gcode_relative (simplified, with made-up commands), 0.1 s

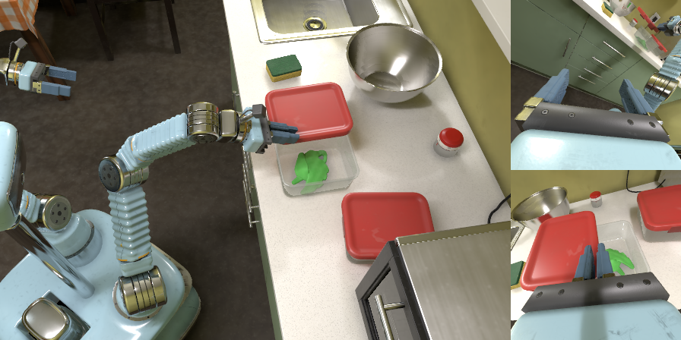R 505 -369 1055, 66 -62 -42, -70 -72 -4, 11. L 354 295 933, 59 -74 -32, -64 -67 38, 94. Camera -53 -666 1927, 42 30 -86, 59 -81 1

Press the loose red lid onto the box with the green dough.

T1 G91 G1 X-14.7 Y-13.8 Z-0.6 A0.1 B-0.4 C0.1 S0.0
